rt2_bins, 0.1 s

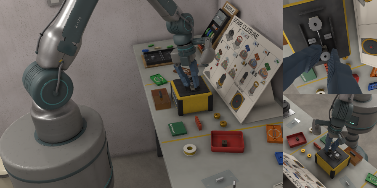R 566 73 119, 14 -14 -98, 71 -68 20, 18. Camera 41 -938 806, 24 81 -53, 93 -35 -10

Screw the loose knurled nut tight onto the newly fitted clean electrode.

0 128 128 128 128 128 128 254
